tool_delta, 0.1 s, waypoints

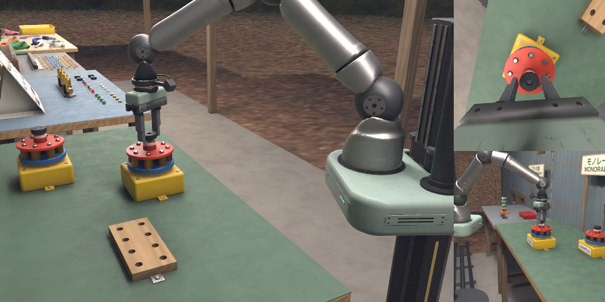R -210 367 1109, 0 100 0, -52 0 -85, 48. Base. Camera 527, 0 35 94, 100 0 0

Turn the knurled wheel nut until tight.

R500500500500500508460 B500500500
